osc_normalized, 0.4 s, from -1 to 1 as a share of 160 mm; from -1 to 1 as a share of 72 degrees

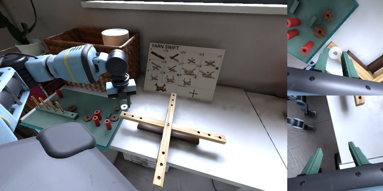R 539 -210 180, -14 33 -94, 92 39 0, 62. L 439 363 116, 0 0 -100, 79 -61 0, 30. Base. Head 39 41. Camera 202 53 510, 58 48 -66, 64 -77 0

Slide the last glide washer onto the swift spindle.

[0.000, 0.000, 0.000, 0.000, 0.000, 0.000, -0.13, 0.256, -0.549, -0.003, 0.000, 0.000, 0.000, 1.00, 0.000, 0.000, 0.000, 0.000, 0.000]
